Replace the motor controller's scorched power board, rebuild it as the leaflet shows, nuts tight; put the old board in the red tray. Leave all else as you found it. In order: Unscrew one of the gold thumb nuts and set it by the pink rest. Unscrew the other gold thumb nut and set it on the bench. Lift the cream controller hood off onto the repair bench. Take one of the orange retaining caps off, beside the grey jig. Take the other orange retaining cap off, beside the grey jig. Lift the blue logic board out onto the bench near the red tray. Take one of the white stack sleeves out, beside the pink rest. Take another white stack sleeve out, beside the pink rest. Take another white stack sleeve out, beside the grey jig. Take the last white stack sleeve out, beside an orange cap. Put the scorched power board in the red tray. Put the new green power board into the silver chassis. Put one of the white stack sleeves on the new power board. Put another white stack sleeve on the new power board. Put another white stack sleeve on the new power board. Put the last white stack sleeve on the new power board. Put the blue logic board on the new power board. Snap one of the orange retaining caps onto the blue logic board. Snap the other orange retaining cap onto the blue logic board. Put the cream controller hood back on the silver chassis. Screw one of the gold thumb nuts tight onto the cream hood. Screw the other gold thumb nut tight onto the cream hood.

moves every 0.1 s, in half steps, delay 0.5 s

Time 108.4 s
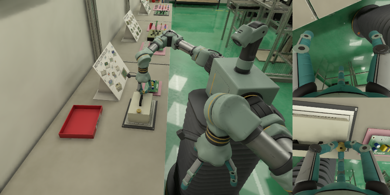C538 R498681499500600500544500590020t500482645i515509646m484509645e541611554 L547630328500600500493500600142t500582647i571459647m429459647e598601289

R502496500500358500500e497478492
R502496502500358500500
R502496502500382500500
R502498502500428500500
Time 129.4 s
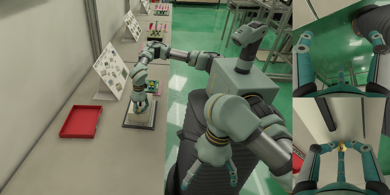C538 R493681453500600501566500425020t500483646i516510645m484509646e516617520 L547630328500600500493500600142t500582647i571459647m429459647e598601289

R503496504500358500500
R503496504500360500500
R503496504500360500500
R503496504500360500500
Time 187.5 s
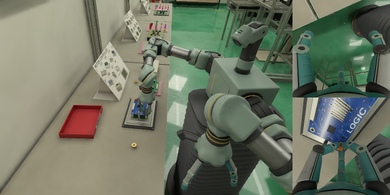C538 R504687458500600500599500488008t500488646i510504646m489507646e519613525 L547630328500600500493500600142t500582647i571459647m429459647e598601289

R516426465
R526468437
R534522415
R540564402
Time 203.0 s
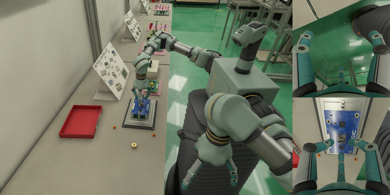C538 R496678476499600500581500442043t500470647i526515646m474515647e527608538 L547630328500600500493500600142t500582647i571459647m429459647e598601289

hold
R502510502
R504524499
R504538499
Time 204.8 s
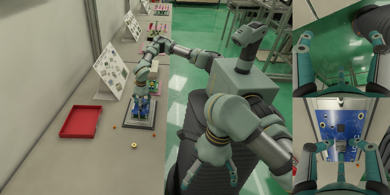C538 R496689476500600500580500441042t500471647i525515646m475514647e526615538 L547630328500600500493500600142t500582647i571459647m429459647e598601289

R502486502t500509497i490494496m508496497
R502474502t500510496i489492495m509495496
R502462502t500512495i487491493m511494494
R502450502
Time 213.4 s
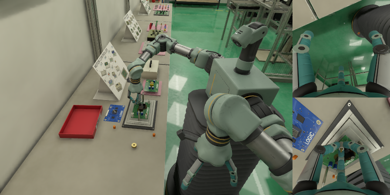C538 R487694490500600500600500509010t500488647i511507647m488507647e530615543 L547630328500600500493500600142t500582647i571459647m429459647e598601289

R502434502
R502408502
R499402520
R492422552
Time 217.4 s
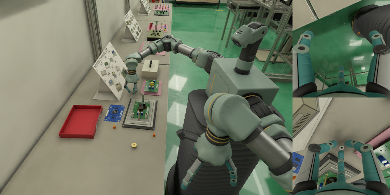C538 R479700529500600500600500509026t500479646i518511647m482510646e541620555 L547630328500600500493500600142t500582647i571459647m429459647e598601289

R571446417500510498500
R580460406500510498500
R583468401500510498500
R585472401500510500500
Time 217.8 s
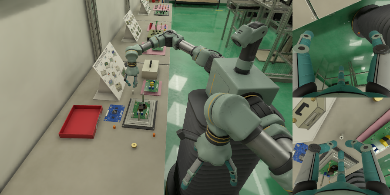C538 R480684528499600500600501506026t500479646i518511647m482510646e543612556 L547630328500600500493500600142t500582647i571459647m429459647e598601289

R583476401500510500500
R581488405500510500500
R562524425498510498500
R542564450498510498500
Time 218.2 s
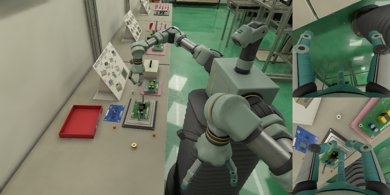C538 R491674514500600500600500500026t500479646i518511647m482510646e546607557 L547630328500600500493500600142t500582647i571459647m429459647e598601289

R520578476498508498500
R509568492
R504540501500504500500
R504518501500502500500
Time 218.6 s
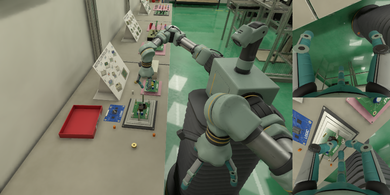C538 R505671497499600501600501494026t500479646i518511647m482510646e545605556 L547630328500600500493500600142t500582647i571459647m429459647e598601289

hold
hold
hold
hold
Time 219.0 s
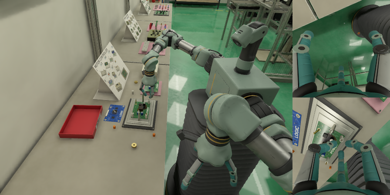C538 R508683492500600500599500490026t500479646i518511647m482510646e541610554 L547630328500600500493500600142t500582647i571459647m429459647e598601289

hold
hold
hold
R502510502
R502522502
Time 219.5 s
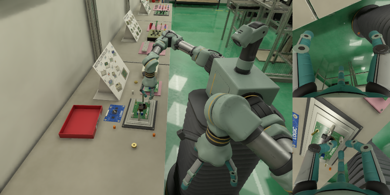C538 R508684492500600500599500489026t500479646i518511647m482510646e540612554 L547630328500600500493500600142t500582647i571459647m429459647e598601289

R502538502
R502542500e491518495
R502540500e491518493
R502532500e493512497
hold
R502508502
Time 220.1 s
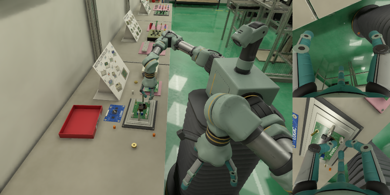C538 R508686492500600500599500489026t500479646i518511647m482510646e540612554 L547630328500600500493500600142t500582647i571459647m429459647e598601289

hold
hold
hold
Rt500504500i496497500m504498500
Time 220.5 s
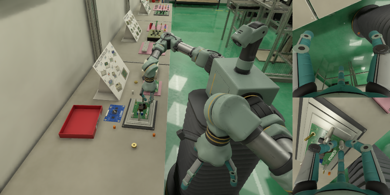C538 R508693492500600500599500489026t500479646i518511647m482510646e539616553 L547630328500600500493500600142t500582647i571459647m429459647e598601289

Rt500505500i495497500
Rt500505500i495497500m504498500
Rt500505500i495497499m505498500
Rt500505500i495497499m504498500
Rt500505500i495497500m505498500
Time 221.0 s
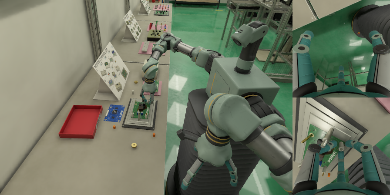C538 R508694492500600500599500489026t500479646i518511647m482510646e539616553 L547630328500600500493500600142t500582647i571459647m429459647e598601289

Rt500501500i499500500m501499500
Rt500505497i493496496m508495496
Rt500510494i486492491m514492491
Rt500514492i482490488m518490488
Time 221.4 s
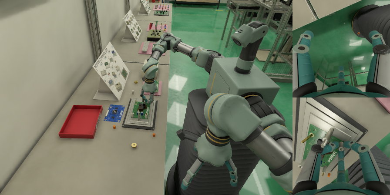C538 R508694492500600500599500489014t500485646i513507647m486508647e539616553 L547630328500600500493500600142t500582647i571459647m429459647e598601289

R502496500i483491489
R502486500
R502472500m516490489
R502458500
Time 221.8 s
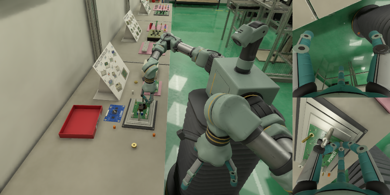C538 R508694492500600500599500489009t500487647i511506647m488507647e539616553 L547630328500600500493500600142t500582647i571459647m429459647e598601289

R502446502
R502424502500502500500
R501402506
R490400526t500512494i482494490m515489490
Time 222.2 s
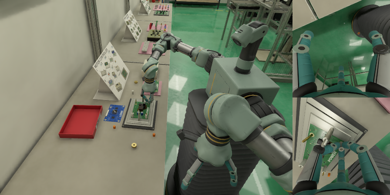C538 R508693492500600500599500489007t500489646i511504646m490507646e539616553 L547630328500600500493500600142t500582647i571459647m429459647e598601289

R477416555
R462460586
R451500608
R445530619
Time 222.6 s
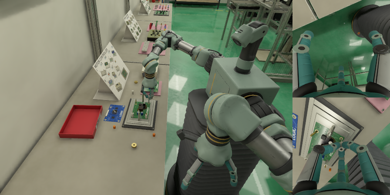C538 R508684492500600500599500489007t500489646i510504646m490507646e540612554 L547630328500600500493500600142t500582647i571459647m429459647e598601289

R444540623
R446542623e521518517
R446542623
R446540623
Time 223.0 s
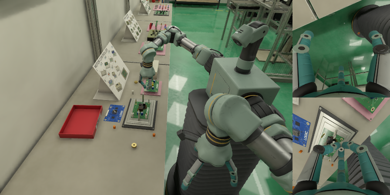C538 R504672501500600500599500488007t500489646i510505646m489506646e546606557 L547630328500600500493500600142t500582647i571459647m429459647e598601289

R445542621
R448554612
R456568599
R469580568
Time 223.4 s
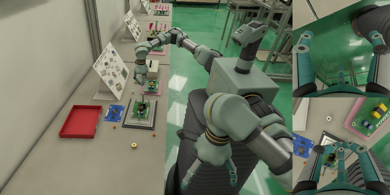C538 R494679522500600499599500488007t500489646i510505646m489506646e551610562 L547630328500600500493500600142t500582647i571459647m429459647e598601289

R484584537
R496568511
R502546502
hold
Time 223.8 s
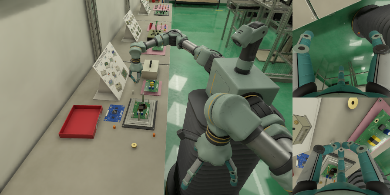C538 R485687542500600499599500488007t500489646i510505646m489506646e551613562 L547630328500600500493500600142t500582647i571459647m429459647e598601289

hold
R502500498
hold
hold
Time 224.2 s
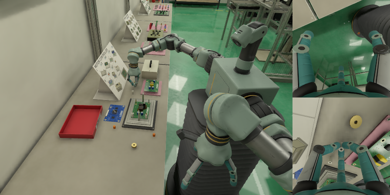C538 R482700549500600500599500488007t500489646i510505646m489506646e548619561 L547630328500600500493500600142t500582647i571459647m429459647e598601289

Rt500509495i486496492m512492492
Rt500503499i495498498m504497498
R502498500t500499500i501500500m499500500
Rt500498500i502501500m499501500
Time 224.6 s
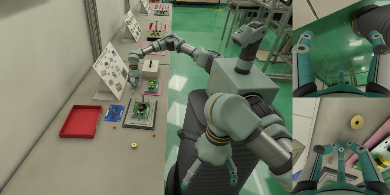C538 R482702549500600500599500488007t500489646i510505646m489506646e548621560 L547630328500600500493500600142t500582647i571459647m429459647e598601289

Rt500497500i502502500m497501500
Rt500496500i503502500m497502500
Rt500493500i506504500m494503500
Rm496502500
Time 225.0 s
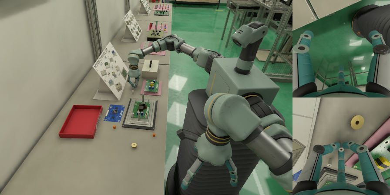C538 R482702549500600500599500488009t500488646i510505646m488507646e548621560 L547630328500600500493500600142t500582647i571459647m429459647e598601289

hold
hold
hold
hold
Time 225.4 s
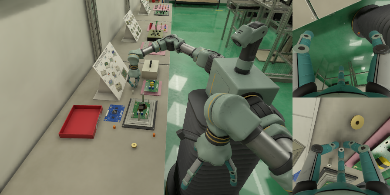C538 R481702549500600500599500488016t500484646i513507646m485508646e548621560 L547630328500600500493500600142t500582647i571459647m429459647e598601289

R502496500
R502486500
R502472500
R502446500
R503424495
R504408473
R505408442
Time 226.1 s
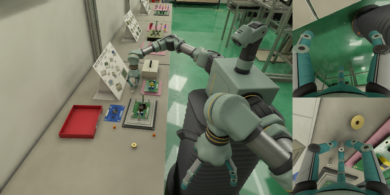C538 R481702549500600500599500488025t500479646i518510646m482510646e548621560 L547630328500600500493500600142t500582647i571459647m429459647e598601289

R505428408e483460483
R505450384
R505466371
R504472367
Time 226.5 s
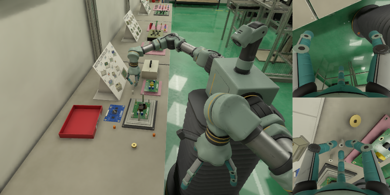C538 R481695548500600500599500488025t500479646i518510646m482510646e549618561 L547630328500600500493500600142t500582647i571459647m429459647e598601289

R504474367
R506474369
R506474369
R506474369
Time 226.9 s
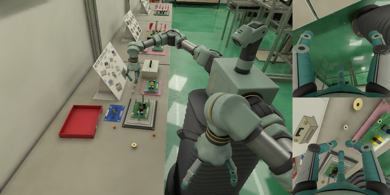C538 R482683536499600500599501488025t500479646i518510646m482510646e548611559 L547630328500600500493500600142t500582647i571459647m429459647e598601289

R506474367
R506474367e440480423
R505474369e444478420
R505474369
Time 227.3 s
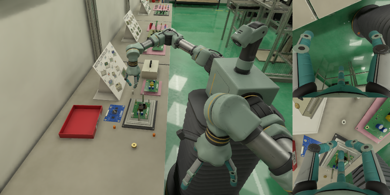C538 R482678514500600501599500488025t500479646i518510646m482510646e540608553 L547630328500600500493500600142t500582647i571459647m429459647e598601289

R505476369
R505488373
R506526402
R505564434
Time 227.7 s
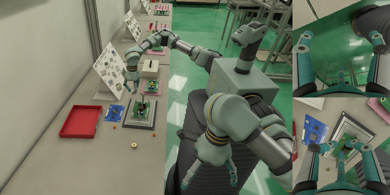C538 R483674491500600501599500488025t500479646i518510646m482510646e531605542 L547630328500600500493500600142t500582647i571459647m429459647e598601289

R503580471
R503568491
R502540502
hold
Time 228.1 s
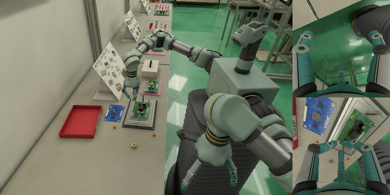C538 R483671469500600501599500488025t500479646i518510646m482510646e522602527 L547630328500600500493500600142t500582647i571459647m429459647e598601289

R502502502
hold
hold
hold
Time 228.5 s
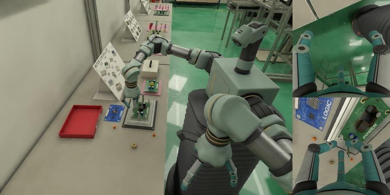C538 R483682460500600501599500488025t500479646i518510646m482510646e517609521 L547630328500600500493500600142t500582647i571459647m429459647e598601289

hold
hold
hold
R502510502
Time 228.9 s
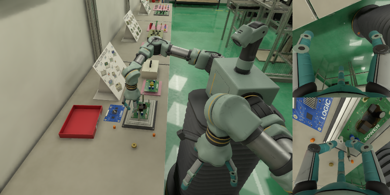C538 R484684460500600500599500488025t500479646i518510646m482510646e517610521 L547630328500600500493500600142t500582647i571459647m429459647e598601289

R500524502
R500538502
R500544502
R502540502
R502532502
R502518502
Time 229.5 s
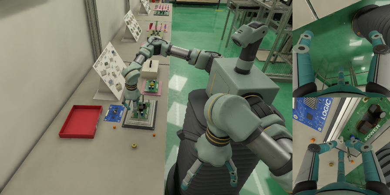C538 R483685460500600500599500488025t500479646i518510646m482510646e517611521 L547630328500600500493500600142t500582647i571459647m429459647e598601289

R502508502
hold
hold
hold
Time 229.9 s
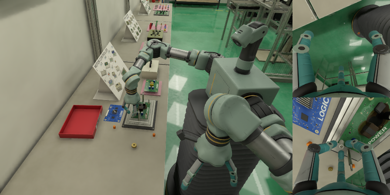C538 R483692460500600500599500488025t500479646i518510646m482510646e516615520 L547630328500600500493500600142t500582647i571459647m429459647e598601289

Rt500503500i497499500m503498500
Rt500504500i496498500m504498500
Rm504498500
Rt500504500i496498500m504498500
Rt500504500i496498500m504498500
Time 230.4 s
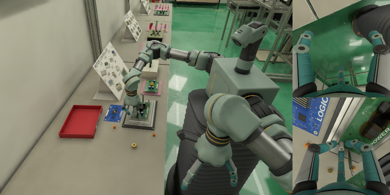C538 R483694460500600500599500488025t500479646i518510646m482510646e516617520 L547630328500600500493500600142t500582647i571459647m429459647e598601289

Ri496498500m504498500
Rt500504500i496498500m504498500
Rt500504500i500499500m501500500
Rt500502499i496497498m505497498
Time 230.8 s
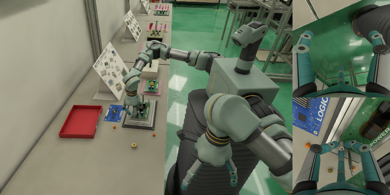C538 R483694460500600500599500488018t500483646i515508646m486508646e516617520 L547630328500600500493500600142t500582647i571459647m429459647e598601289

Rt500507496i489493493m512493493
Rt500511493i482490488m518490488
Rt500512493
R503496504
R503486504
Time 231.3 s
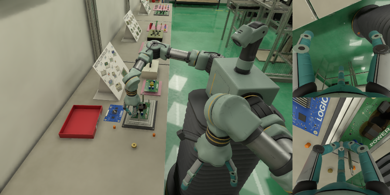C538 R483694460500600500599500488011t500487647i512507647m488507647e516617520 L547630328500600500493500600142t500582647i571459647m429459647e598601289

R502472502
R502458502
R502446502
R503422504
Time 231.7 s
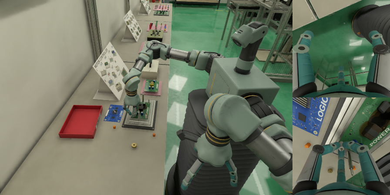C538 R483694460500600500599500488008t500488645i511506646m490505646e516617520 L547630328500600500493500600142t500582647i571459647m429459647e598601289

R502402498
R497402472
R492424439
R486470405
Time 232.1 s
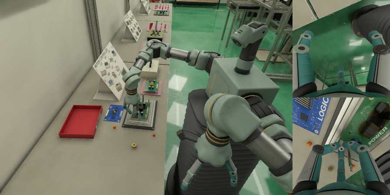C538 R483691460500600500599500488008t500488645i511506646m490505646e516615520 L547630328500600500493500600142t500582647i571459647m429459647e598601289

R481508384
R479540376
R480556380
R487580409
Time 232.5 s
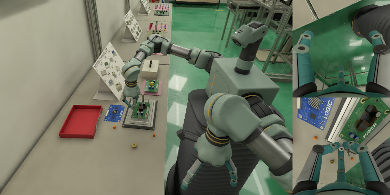C538 R483677459499600500599501488008t500488645i511506646m490505646e517606520 L547630328500600500493500600142t500582647i571459647m429459647e598601289

R492602442
R498612474
R501602492
R502576500
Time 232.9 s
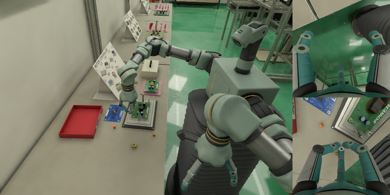C538 R480675441500600500599500488008t500488645i511506646m490505646e512606503 L547631328500600500493500600142t500582647i571459647m429459647e598601289

R502548502
R502522502
hold
Ri483492490
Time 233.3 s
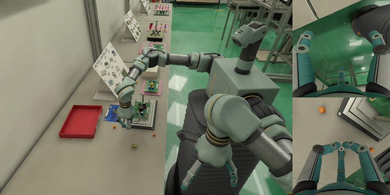C538 R478691428500600501599500488008t500488645i511506646m490505646e509617490 L547630328500600500493500600142t500582647i571459647m429459647e598601289

hold
hold
hold
Rt500508496i487494493m513494493
